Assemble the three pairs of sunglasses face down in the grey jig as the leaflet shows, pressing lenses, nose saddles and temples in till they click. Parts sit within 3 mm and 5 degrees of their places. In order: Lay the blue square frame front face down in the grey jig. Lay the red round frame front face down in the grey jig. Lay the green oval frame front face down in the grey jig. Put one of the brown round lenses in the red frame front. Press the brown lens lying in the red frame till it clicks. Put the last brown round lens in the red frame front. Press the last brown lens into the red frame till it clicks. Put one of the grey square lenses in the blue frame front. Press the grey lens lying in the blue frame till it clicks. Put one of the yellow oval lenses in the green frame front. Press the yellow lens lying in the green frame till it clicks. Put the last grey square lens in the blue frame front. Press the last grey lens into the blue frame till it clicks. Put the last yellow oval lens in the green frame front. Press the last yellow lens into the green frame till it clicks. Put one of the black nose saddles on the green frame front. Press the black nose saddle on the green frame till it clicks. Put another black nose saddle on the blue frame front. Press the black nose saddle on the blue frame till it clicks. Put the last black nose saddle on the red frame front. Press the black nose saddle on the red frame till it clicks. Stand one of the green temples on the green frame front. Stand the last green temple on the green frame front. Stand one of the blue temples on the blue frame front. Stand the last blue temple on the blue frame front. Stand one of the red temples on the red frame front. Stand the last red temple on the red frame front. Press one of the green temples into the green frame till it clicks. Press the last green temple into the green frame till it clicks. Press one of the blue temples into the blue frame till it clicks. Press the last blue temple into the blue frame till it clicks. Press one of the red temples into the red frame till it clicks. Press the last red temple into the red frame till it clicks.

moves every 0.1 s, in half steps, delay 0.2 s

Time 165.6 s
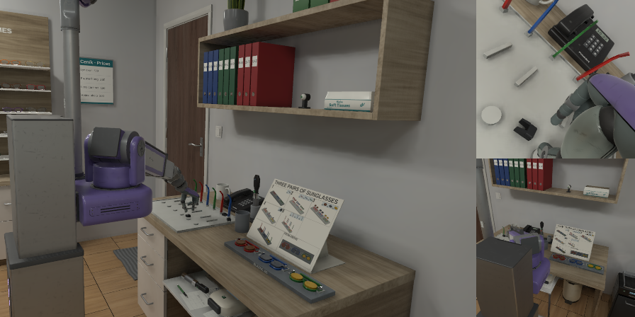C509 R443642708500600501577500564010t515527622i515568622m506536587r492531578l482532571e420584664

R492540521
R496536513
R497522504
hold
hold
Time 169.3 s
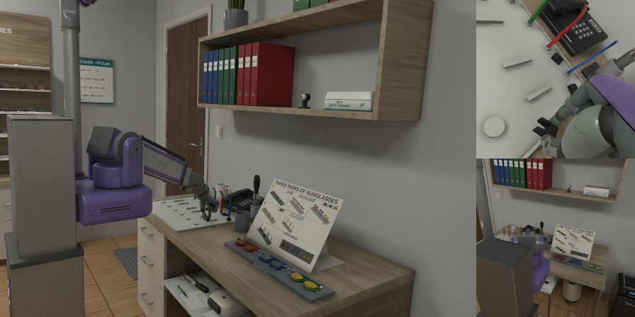C509 R472643675500600501556500583000t515537622i516564622m507533570r492529564l483531556e448583630

R579492403498478500500
R577492402500478500500t500509497r500500498
R577492400500478498500
R575492400500478498500
R573492402498478498500
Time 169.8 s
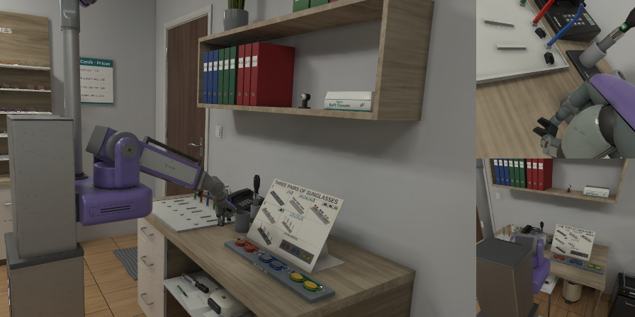C509 R491641651500600501539499592000t514537622i516564622m507533570r492529564l483531556e467581609

R573494400498476500500
R572494397498476500500
R572494397500476500500
R570492397498478500500
R570492397498478500500
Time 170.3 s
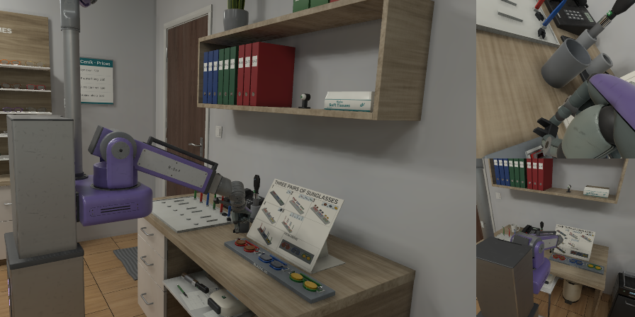C509 R509640627500600502521498598000t514537622i516564622m507533570r492529564l483531556e485581589

R570494397498476500500
R570494397498476500500
R570494397498476500500
R570494397498478502500
R570496397498476502500
